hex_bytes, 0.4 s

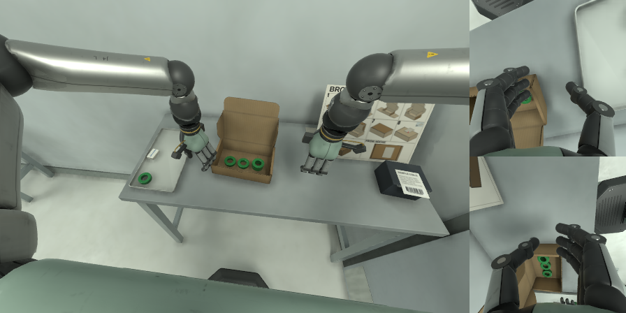R 245 462 346, 3 99 14, -24 14 -96, 27, tips 0 -23 145, 23 22 146, 0 21 146, -23 21 147. L -132 516 400, 0 100 0, -87 -1 50, 60, tips 0 40 144, 23 -38 146, 0 -38 147, -23 -37 146. Base. Camera 618, 0 78 62, 100 0 0

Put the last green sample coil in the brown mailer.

7FC8027FE800800800C89800800800800800800800800800800800800AC0BE58A07FB81C1EC843800800800800800800800800800800800800800800800
